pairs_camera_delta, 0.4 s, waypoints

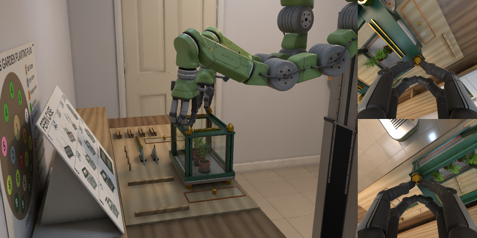R 93 -49 1355, -8 95 29, -30 26 -92, 7, tips 17 -11 145, 18 12 145, -18 5 144, -18 -5 144. L 13 17 1120, -7 95 31, -43 25 -87, 9, tips 18 12 145, 18 -14 147, -18 -4 143, -18 6 143. Base. Camera 550, -1 -96 -27

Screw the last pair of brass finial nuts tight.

R: position x=+17 y=+1 z=+13 rotation rx=+0.5 ry=+50.4 rz=+13.7 grip=-7 thumb thumb_x=+2 thumb_y=+16 thumb_z=-8 index index_x=+0 index_y=-27 index_z=-15 middle middle_x=+0 middle_y=-23 middle_z=-14 ring ring_x=+0 ring_y=+22 ring_z=-13 | L: position x=+14 y=+0 z=+12 rotation rx=+0.3 ry=+50.6 rz=+14.6 grip=-9 thumb thumb_x=+0 thumb_y=-17 thumb_z=-8 index index_x=-1 index_y=+28 index_z=-14 middle middle_x=+0 middle_y=+17 middle_z=-9 ring ring_x=+0 ring_y=-18 ring_z=-10 | base forward=+0 left=+0 turn_left=+0.0
